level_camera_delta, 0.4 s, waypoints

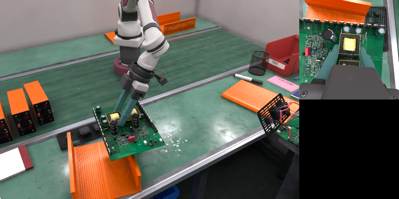R -92 488 603, -45 88 -18, -37 0 93, 43. Camera 622, 0 58 82, 100 0 0

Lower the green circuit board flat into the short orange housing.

R432519439499510500490
